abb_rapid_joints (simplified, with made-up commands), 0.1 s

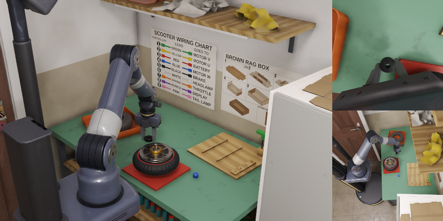R joints -29 57 75 0 48 1, 516 256 61, 1 0 -100, 48 -88 0, 40. Torso joints 552. Base. Camera -595 -1011 1060, 62 64 -45, 72 -70 -1
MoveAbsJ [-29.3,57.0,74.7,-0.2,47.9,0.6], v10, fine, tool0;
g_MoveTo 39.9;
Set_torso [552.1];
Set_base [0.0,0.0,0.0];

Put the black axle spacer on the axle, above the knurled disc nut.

MoveAbsJ [-27.1,49.5,82.7,-0.2,47.6,1.5], v400, fine, tool0;
g_MoveTo 30.4;
Set_base [0.2,-0.1,0.0];
